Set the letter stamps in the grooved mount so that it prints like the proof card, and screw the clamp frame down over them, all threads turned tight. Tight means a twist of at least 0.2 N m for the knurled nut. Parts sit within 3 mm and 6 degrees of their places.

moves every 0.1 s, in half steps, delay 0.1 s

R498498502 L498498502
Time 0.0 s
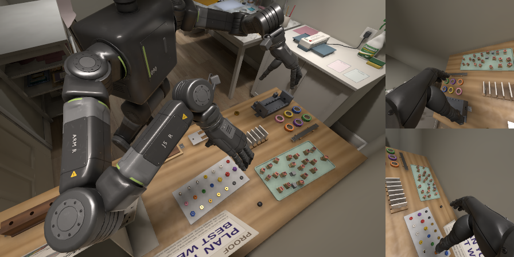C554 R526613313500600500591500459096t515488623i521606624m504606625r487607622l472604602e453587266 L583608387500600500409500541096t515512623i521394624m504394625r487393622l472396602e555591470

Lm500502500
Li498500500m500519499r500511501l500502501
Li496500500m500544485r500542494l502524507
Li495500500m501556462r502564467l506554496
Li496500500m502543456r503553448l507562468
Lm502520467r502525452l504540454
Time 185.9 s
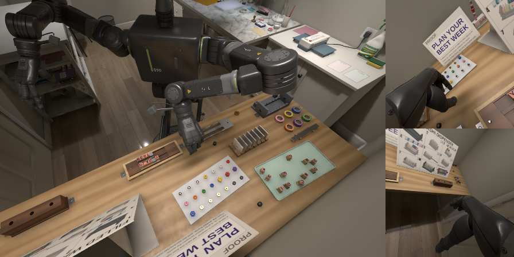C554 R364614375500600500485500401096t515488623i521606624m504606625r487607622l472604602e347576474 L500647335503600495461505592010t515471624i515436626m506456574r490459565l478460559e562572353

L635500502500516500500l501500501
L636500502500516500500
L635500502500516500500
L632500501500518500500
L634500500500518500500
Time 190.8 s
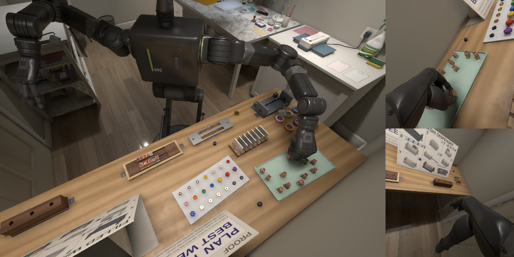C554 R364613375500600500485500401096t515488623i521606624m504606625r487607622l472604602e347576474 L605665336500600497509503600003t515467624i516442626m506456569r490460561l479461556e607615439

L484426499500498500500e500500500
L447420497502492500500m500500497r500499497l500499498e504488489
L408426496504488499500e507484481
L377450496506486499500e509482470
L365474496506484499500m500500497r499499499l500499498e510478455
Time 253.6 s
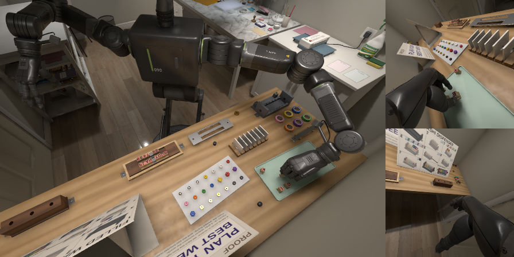C554 R364613375500600500485500401096t515488623i521606624m504606625r487607622l472604602e347576474 L594661318496600499596504527011t515471625i515435625m507456574r490459566l478461559e605597393

L495498497
hold
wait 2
L500512500
L500524500500498498500
L500528500
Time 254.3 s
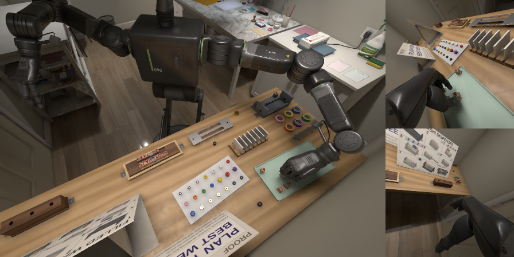C554 R364613375500600500485500401096t515488623i521606624m504606625r487607622l472604602e347576474 L593662317496600499596504527011t515471625i515435625m507456574r490459566l478461559e605597393

L500522500502498500500
hold
hold
hold
Lt500496500i500502500
Lt500494500i500504500
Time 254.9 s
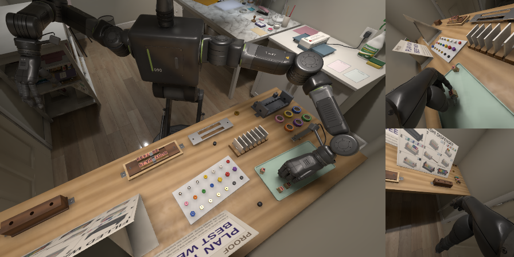C554 R364613375500600500485500401096t515488623i521606624m504606625r487607622l472604602e347576474 L594666318496600500596504528011t515471625i515435625m507456574r490459566l478461559e605598392

L498500498i500504500
Lt499495500i500505500
Lt499499500i500503500
Lt500495499i501504499r500500499
Lt501491497i501508497m500500497r500500497l501499498
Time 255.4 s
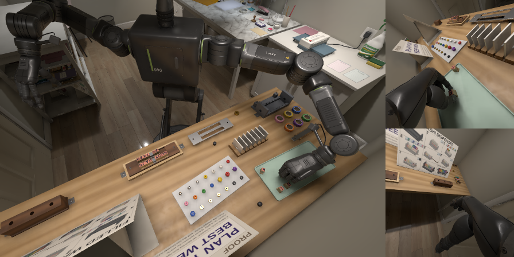C554 R364613375500600500485500401096t515488623i521606624m504606625r487607622l472604602e347576474 L593667318496600500596504528004t515466625i515439626m507456574r490459566l478461559e605598392

Lt502488496i502511496
L500496498m500500497r500500497l501499497
L500486498t502488496i502511496m500500497r500500497
L498470498t501488496m500500497l500500498
L494446501500498498500m500500497r500500497l500500498
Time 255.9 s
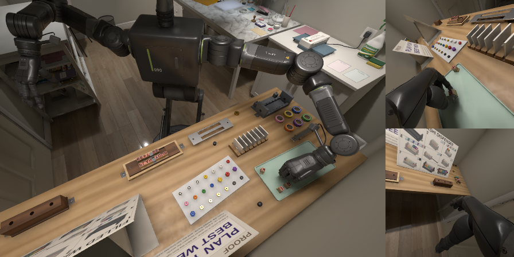C554 R364613375500600500485500401096t515488623i521606624m504606625r487607622l472604602e347576474 L594666318496600500596504528002t515465624i516440625m507456571r490459563l479460557e605597392

L484428503499494496500m500500497l500500498
L453420508504482491500m500500497r500500497l500500498
L417426515507468484500
L386448520509456480500m500500497r499499497l500499498
L372472523509450480500
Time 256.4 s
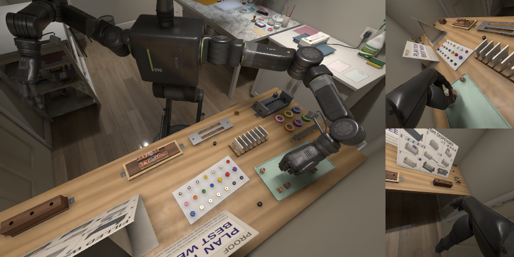C554 R364613375500600500485500401096t515488623i521606624m504606625r487607622l472604602e347576474 L586651319502600502593498538002t515465624i516440625m507456566r491460559l479460553e607596400

L366490526512448486500
L366496524510446490500m500499498r500499499l500499499
L366500524509446492500
Re500500502 L368500524507446495500e486478454
L368500526506446499500e479470441
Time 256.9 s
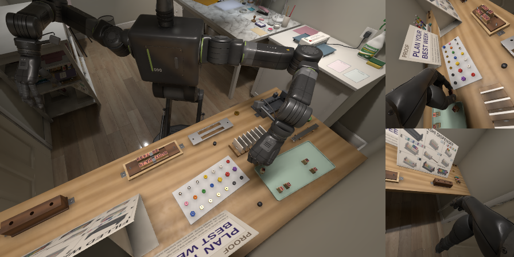C554 R364613375500600500485500401096t515488623i521606624m504606625r487607622l472604602e347576474 L556647326512599512568483571002t515465624i516440625m507455563r490458556l478458551e608596401

L371498527502446502500
L371500529498446502500
L371500529496446503500
L371500527492446503500e425456387
L371500527489446504500e399456376
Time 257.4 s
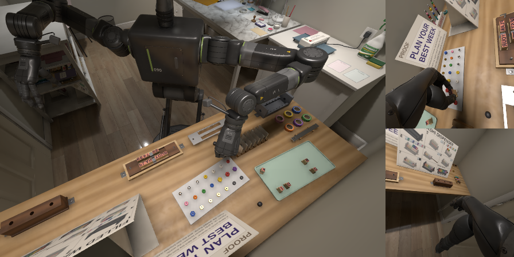C554 R364613375500600500485500401096t515488623i521606624m504606625r487607622l472604602e347576474 L525647333506598517532482593002t515465624i516440625m507455563r490458556l478458551e600589383

L371498529484446503500e371454371
L370498531480446502500e338462368
L370498531476446500500e301472377
L368500532473446499500e274484396
L370504531471446495500e253494426
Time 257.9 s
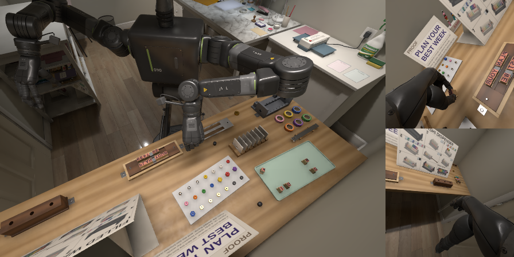C554 R364613375500600500485500401096t515488623i521606624m504606625r487607622l472604602e347576474 L494647339500600504489496599002t515465624i516440625m507455563r490458556l478458551e567579353

L375512530470450491500e255508459
L395522527474460490500e289506491
L427536521481470493500t502489497r500499499e340500512
L464540513489484496500e400488518
L489532504496494499500e448490513
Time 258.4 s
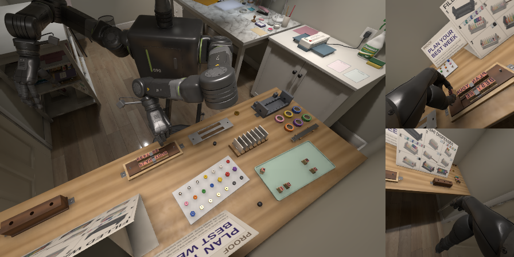C554 R363614375500600500484500401096t515488623i521606624m504606625r487607622l472604602e347576474 L467651345508598483455518587002t515465624i516440625m507455563r490458556l478458551e516579344

L502518498
hold
L502502500
L500500500500500500500
hold
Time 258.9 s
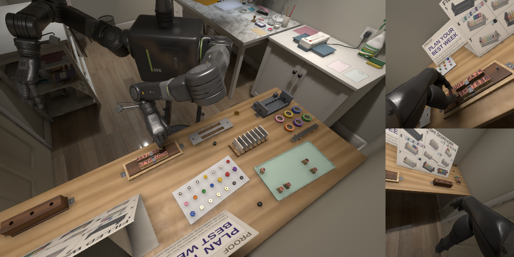C554 R364614375500600500485500401096t515488623i521606624m504606625r487607622l472604602e347576474 L465656345509598482452521585003t516465624i516440625m507455563r490457556l478458551e510578346

L500504500502498500500
L500516502504498497500e497526494
L500526502504498497500e497534492
L502526500e499540492
L502520498e501532494
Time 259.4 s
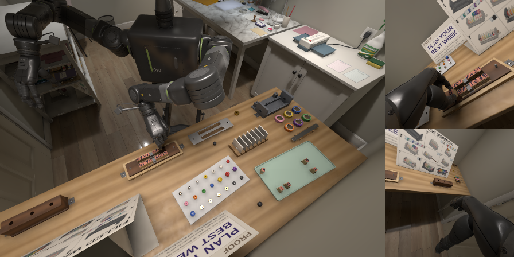C554 R364614375500600500484500401096t515488623i521606624m504606625r487607622l472604602e347576474 L465659346511598484452520585003t516465624i516440625m507455563r490457556l478458551e510582345

L502514500e499522496
L500508500e498508498
L502508500e494504501
L500506500e494506501
L500504502e500514498
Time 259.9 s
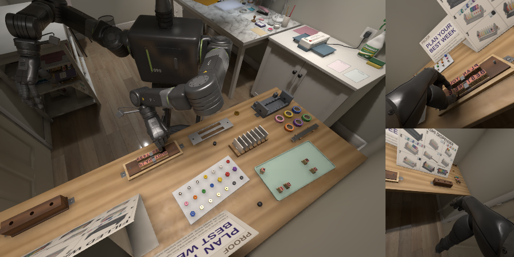C554 R364614375500600500485500401096t515488623i521606624m504606625r487607622l472604602e347576474 L465662346511598483451520585003t516465624i516440625m507455563r490457556l478458551e510586344

L498504502e503522495
L498506498e500526498
L495506497e500522498
L498506498
hold
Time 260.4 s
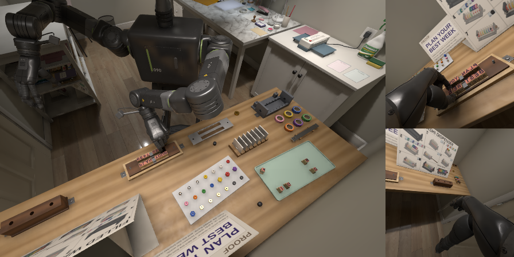C554 R364614375500600500485500401096t515488623i521606624m504606625r487607622l472604602e347576474 L464663346511598483451520585002t515464624i516439625m507455563r490457556l478458551e510590344

hold
hold
L502500502e498494500
L505498503e494488503
L507492505494494501500e494500501
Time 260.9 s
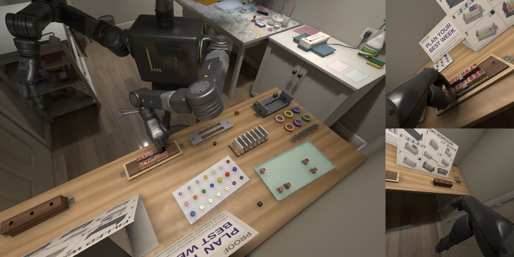C554 R364614375500600500485500401096t515488623i521606624m504606625r487607622l472604602e347576474 L464663346511598483451520585002t515463624i516438625m507455563r490457556l478458551e510590344

L507488505488490502500e490514502
L505490503e496518499
L502494500496496501500
hold
hold
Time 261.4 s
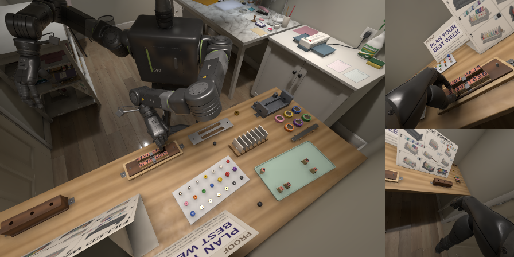C554 R363614375500600500484500401096t515488623i521606624m504606625r487607622l472604602e347576474 L465662346511597479448524582002t516464624i516439625m507455563r490457556l478458551e509592344

hold
hold
hold
L504500501
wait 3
L504502497502508500500
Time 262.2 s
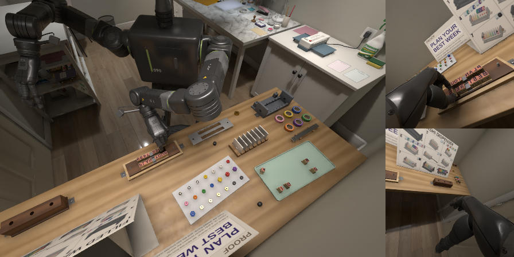C554 R364614375500600500485500401096t515488623i521606624m504606625r487607622l472604602e347576474 L465662347511597479447524581002t516464624i516439625m507455563r490457556l478458551e509592344

L503506493504514497500e502480502
L503508493504512497500
L502506498
L500506502
L498504502e500514498
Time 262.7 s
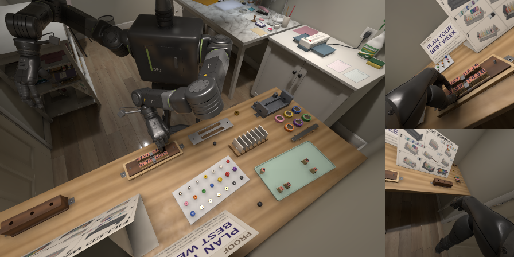C554 R364614375500600500485500401096t515488623i521606624m504606625r487607622l472604602e347576474 L465663346511597480453523585002t516464624i516439625m507455563r490457556l478458551e510590344

L496504501e498516498
L496506499
hold
hold
hold
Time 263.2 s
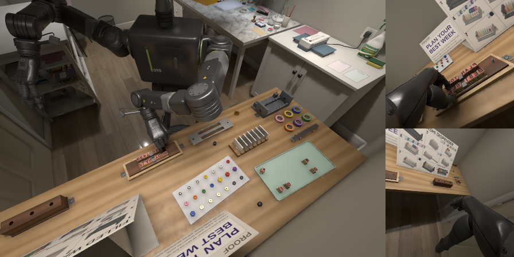C554 R364614375500600500485500401096t515488623i521606624m504606625r487607622l472604602e347576474 L464664346511597480453523585002t516464624i516439625m507455563r490457556l478458551e509592344

Lt501493498i501510498
Lt500498499i500503499
Lt500501500i500499500
Lt500502500
Lt500502500i500498500
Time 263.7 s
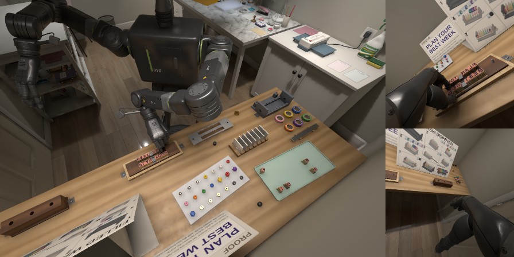C554 R364614375500600500485500401096t515488623i521606624m504606625r487607622l472604602e347576474 L464664346511597480453523585004t516465624i515437625m507455562r490457556l478458551e509592344

Lt500503500i500498500
Li500498500
Lt500504500m500500502r500501501l500501501
L502496500i500501500m500501506r500501502l500500503
L502486500t500503500m500502507r500501505l501502505
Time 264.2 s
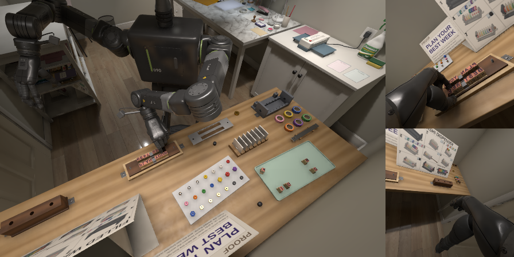C554 R364614375500600500484500401096t515488623i521606624m504606625r487607622l472604602e347576474 L464664346511597480453523585009t516469624i515434626m507455563r490458556l478459552e509592344

L504470499500502500500m499501507r500501504l500501503
L509444494m499499504r500501507l501502505e516448501
L524428486502506502500m499499503e539434501
L557426465502512502500m500500502r500501505l501501503e585426499
L590440449504520501500m500500502r500500502l500500502e638438500
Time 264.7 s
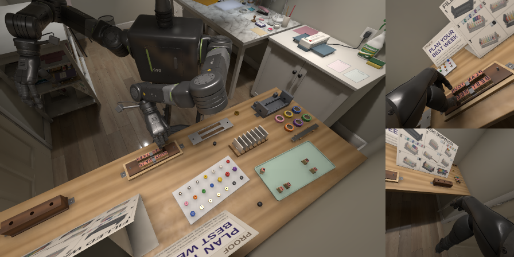C554 R363614375500600500485500401096t515488623i521606624m504606625r487607622l472604602e347576474 L467654344510597480455522586010t516471624i515436626m506456572r490459564l479461558e513584344

L619460438505526503500m500500502l500500501e679450511
L629484438507528503500m500500502e692468529
L634496442507530503500e702482551
L635498447506530501500e702496576
L636496453506530501500e699512601
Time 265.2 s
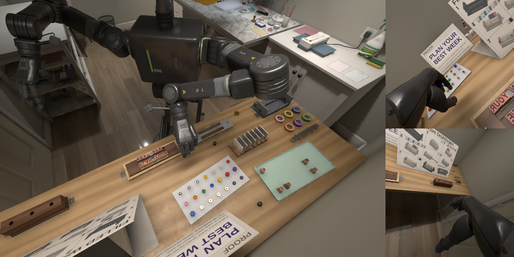C554 R364614375500600500485500401096t515488623i521606624m504606625r487607622l472604602e347577474 L495647331504598483475517595010t516471624i515436626m506456574r490460566l479461560e553574348

L639498459506530501500e687528625
L640500465506530501500e670552644
L643500470508530501500e655586661
L644500476508530501500e621596665
L647500480506530501500e587586659
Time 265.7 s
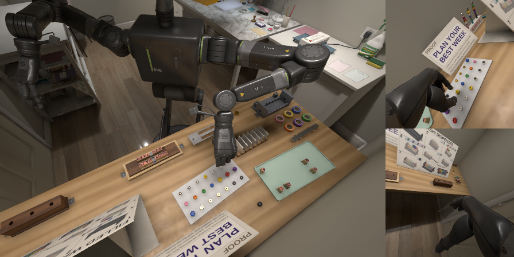C554 R364614375500600500485500401096t515488623i521606624m504606625r487607622l472604602e347576474 L527647322500599489499511599010t516471624i515436626m506456574r490460566l479461560e596583378

L644500486506530499500e559572646
L643502493506530499500e537566626
L638516500506530499500e518558602
L630534501506528499500e510548579
L602552502504522497500
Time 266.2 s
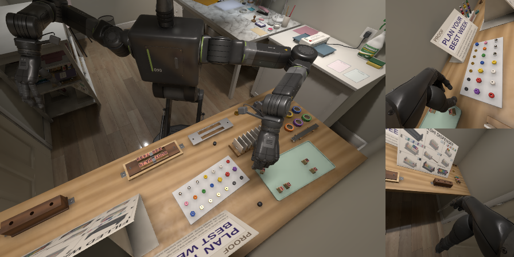C554 R364613375500600500485500401096t515488623i521606624m504606625r487607622l472604602e347576474 L561649321497600494523506597010t516471624i515436626m506456574r490460566l479461560e610601411

L569562502504516497500
L533556502
L513540502
L500520500
hold
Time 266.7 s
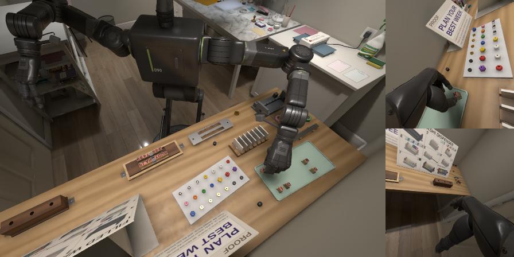C554 R364613375500600500485500401096t515488623i521606624m504606625r487607622l472604602e347576474 L573660322498600497532504595010t516471624i515436626m506456574r490460566l479461560e610605418

L500500498
L500500498
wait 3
L497500496
L495500497
hold
hold
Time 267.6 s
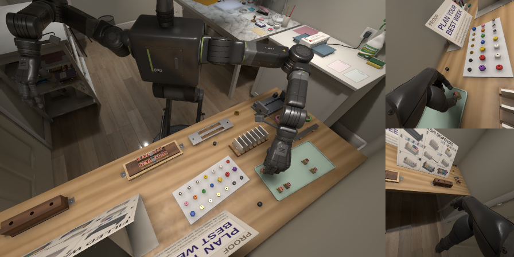C554 R364613375500600500485500401096t515488623i521606624m504606625r487607622l472604602e347576474 L573661322498600497532504595010t516471624i515436626m506456574r490460566l479461560e610604418

hold
L500512498500502498500
L500524498500504498500e501488494
L500528498
L499520496
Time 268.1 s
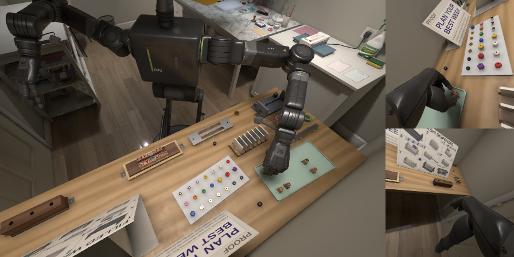C554 R364613375500600500485500401096t515488623i521606624m504606625r487607622l472604602e347576474 L573664322499600497533504594010t516471624i515436626m506456574r490460566l479461560e610604417

L500512498
hold
hold
Lt500497500i500503500
Lt499495500i500505500
Li500505500
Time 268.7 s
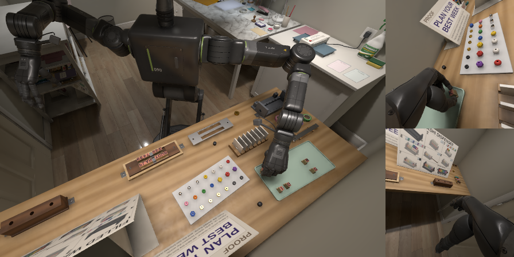C554 R364613375500600500485500401096t515488623i521606624m504606625r487607622l472604602e347576474 L573667322499600496534504594010t516471624i515436626m506456574r490460566l479461560e610603416

Lt500496500i501506500
Lt500499499i500503499
Lt501495498i501506498m500500499r500500499l500500499
Lt501490497i501510496m500500497r500500497l501500497
Lt502488496i502510496
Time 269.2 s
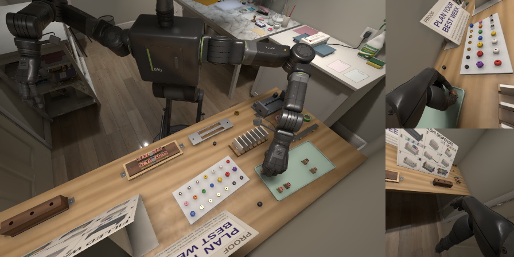C554 R364613375500600500485500401096t515488623i521606624m504606625r487607622l472604602e347576474 L573666321499600496534504594004t515468624i516441626m506456574r490460566l479461560e610603416

L500498498t501488497m500500497r500500497
L500486498m500500497r500500497l501500497
L498472498500502500500m500500497
L494446499500504500500i501510497m500500497r500500497
L484430501502508500500m500500497r500500497l500500498
